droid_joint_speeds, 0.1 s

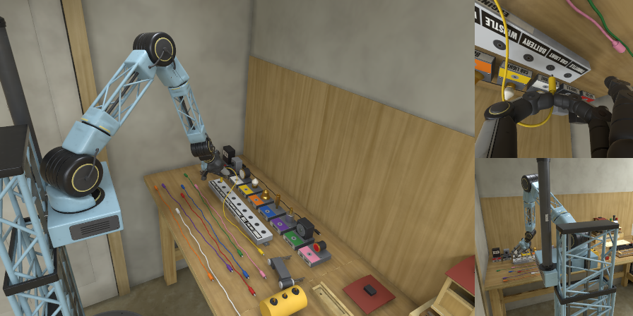R joints -31 45 -12 120 -33 -23 -62, 709 286 116, 49 31 -81, -53 85 0, 0, tips 0 -11 159, 30 96 176, 0 6 161, -30 96 176. Torso joints 664. Base. Camera 112 -981 973, 42 77 -47, 89 -46 5

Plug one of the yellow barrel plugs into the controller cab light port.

[0.02, 0.03, 0.01, -0.02, -0.02, -0.01, 0.00, 1.00, 0.000, 0.000, 0.000, 0.000, 0.000, 0.000, 0.000, 0.000, 0.000, 0.000, 0.000, 0.000, 0.001, 0.000, 0.000, 0.00]
